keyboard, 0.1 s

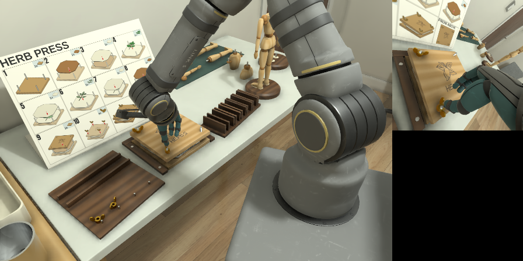R -79 510 632, 0 100 0, 30 0 95, 29, tips 14 19 105, 18 60 105, 3 61 105. Base. Camera 586, -2 61 79, 100 2 0

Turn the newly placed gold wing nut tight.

> d1 f1 q1 thumb -1 -1 0
